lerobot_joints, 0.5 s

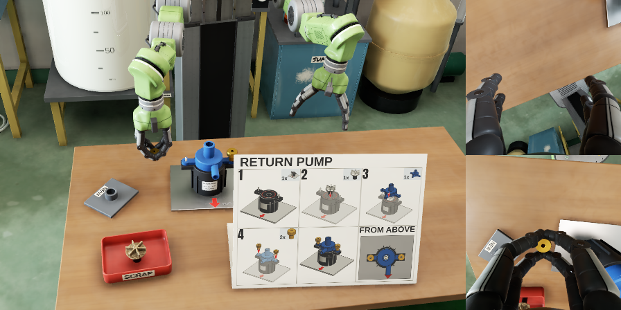R joints 22 -7 78 43 60 -147 -46, 496 -362 946, 0 0 -100, 11 99 0, 0, tips 19 -4 147, 18 7 146, -18 3 146, -18 -4 146. L joints -9 -9 88 36 67 -148 127, 521 101 986, 2 -11 -99, -57 -82 8, 126, tips 18 74 147, 18 -74 147, -18 -74 147, -18 74 147. Torso joints 717. Base. Camera 1516 -556 1833, -70 29 -65, 33 94 5
{"right_j1.pos": 21.6, "right_j2.pos": -7.4, "right_j3.pos": 77.6, "right_j4.pos": 42.5, "right_j5.pos": 59.8, "right_j6.pos": -147.5, "right_j7.pos": -45.6, "right_grip.pos": 0, "right_thumb_x.pos": 19.2, "right_thumb_y.pos": -3.9, "right_thumb_z.pos": 146.5, "right_index_x.pos": 18.4, "right_index_y.pos": 7.4, "right_index_z.pos": 146.3, "right_middle_x.pos": -18.4, "right_middle_y.pos": 2.7, "right_middle_z.pos": 145.8, "right_ring_x.pos": -18.4, "right_ring_y.pos": -3.7, "right_ring_z.pos": 145.8, "left_j1.pos": -8.9, "left_j2.pos": -8.6, "left_j3.pos": 87.8, "left_j4.pos": 35.9, "left_j5.pos": 66.6, "left_j6.pos": -147.8, "left_j7.pos": 127.1, "left_grip.pos": 100, "left_thumb_x.pos": 18.4, "left_thumb_y.pos": 74.0, "left_thumb_z.pos": 146.6, "left_index_x.pos": 18.4, "left_index_y.pos": -74.1, "left_index_z.pos": 146.5, "left_middle_x.pos": -18.4, "left_middle_y.pos": -74.1, "left_middle_z.pos": 146.5, "left_ring_x.pos": -18.4, "left_ring_y.pos": 74.1, "left_ring_z.pos": 146.5, "t1.pos": 717.0, "forward.pos": 0.0, "left.pos": 0.0, "turn_left.pos": 0.0}

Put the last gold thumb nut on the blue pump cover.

{"right_j1.pos": 17.7, "right_j2.pos": -0.3, "right_j3.pos": 75.9, "right_j4.pos": 40.1, "right_j5.pos": 67.0, "right_j6.pos": -156.1, "right_j7.pos": -93.5, "right_grip.pos": 0, "right_thumb_x.pos": 18.6, "right_thumb_y.pos": 4.6, "right_thumb_z.pos": 142.4, "right_index_x.pos": 18.4, "right_index_y.pos": -6.0, "right_index_z.pos": 139.9, "right_middle_x.pos": -18.4, "right_middle_y.pos": -8.8, "right_middle_z.pos": 140.0, "right_ring_x.pos": -18.4, "right_ring_y.pos": 8.3, "right_ring_z.pos": 139.6, "left_j1.pos": -8.9, "left_j2.pos": -8.8, "left_j3.pos": 85.7, "left_j4.pos": 37.9, "left_j5.pos": 66.3, "left_j6.pos": -147.4, "left_j7.pos": 126.8, "left_grip.pos": 100, "left_thumb_x.pos": 18.4, "left_thumb_y.pos": 74.0, "left_thumb_z.pos": 146.6, "left_index_x.pos": 18.4, "left_index_y.pos": -74.1, "left_index_z.pos": 146.5, "left_middle_x.pos": -18.4, "left_middle_y.pos": -74.1, "left_middle_z.pos": 146.5, "left_ring_x.pos": -18.4, "left_ring_y.pos": 74.1, "left_ring_z.pos": 146.5, "t1.pos": 724.6, "forward.pos": 0.1, "left.pos": 0.1, "turn_left.pos": 0.0}
